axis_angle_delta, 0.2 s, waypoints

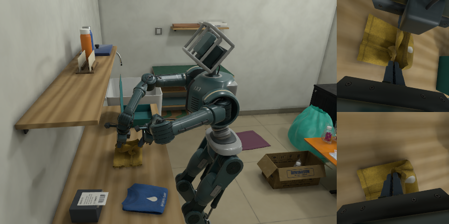R 540 -4 88, 22 -33 -92, 0 -94 33, 4. L 423 3 88, 45 -31 -84, -1 -94 34, 3. Base. Camera 438 1266 866, -13 -90 -42, -99 14 0

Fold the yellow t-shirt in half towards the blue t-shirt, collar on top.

right position: 0.1 1.4 -0.7; rotation: 0.01 -0.92 0.39 0.9; gripper: 0.5
left position: 0.1 1.4 -0.8; rotation: 0.01 -0.92 0.38 0.9; gripper: 0.5
base: 0.0 0.0 0.0
